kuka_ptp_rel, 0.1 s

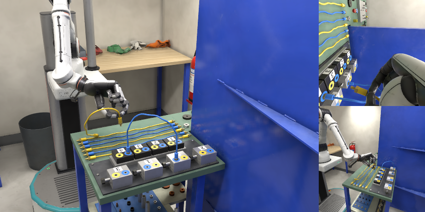R joints 13 27 117 -62 -69 -3, 702 74 208, 82 17 -55, -9 98 17, 0, tips 26 56 155, 26 74 158, 10 64 89, -14 61 79, -31 60 72. Torso joints 590. Base. Camera 1834 -303 787, -82 40 -41, 43 90 2

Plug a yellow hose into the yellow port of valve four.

PTP_REL {A1 0.40, A2 3.65, A3 -2.68, A4 0.14, A5 -0.39, A6 -3.43}
